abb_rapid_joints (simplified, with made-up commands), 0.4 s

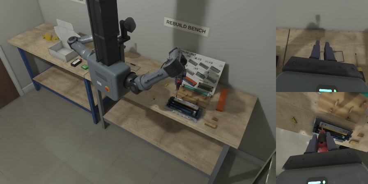R joints -6 134 15 126 -65 38 -76, 366 -367 216, 0 0 -100, 63 -78 0, 31. L joints 35 90 -20 136 -64 -24 -50, 484 380 193, 77 0 -64, 0 -100 0, 18. Torso joints 348. Base. Camera -793 -1054 1316, 53 52 -67, 69 -73 -2
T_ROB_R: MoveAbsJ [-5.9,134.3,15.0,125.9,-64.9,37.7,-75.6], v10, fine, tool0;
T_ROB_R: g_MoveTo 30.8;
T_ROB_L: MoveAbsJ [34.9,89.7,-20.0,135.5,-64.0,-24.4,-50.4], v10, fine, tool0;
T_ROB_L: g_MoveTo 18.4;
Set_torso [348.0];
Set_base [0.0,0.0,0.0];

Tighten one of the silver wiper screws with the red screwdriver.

T_ROB_R: MoveAbsJ [-6.0,134.6,14.1,126.6,-63.4,37.1,-115.1], v20, fine, tool0;
T_ROB_R: g_MoveTo 21.6;
T_ROB_L: MoveAbsJ [34.8,89.7,-20.0,135.5,-63.9,-24.5,-50.5], v10, fine, tool0;
Set_base [0.2,-0.1,0.0];
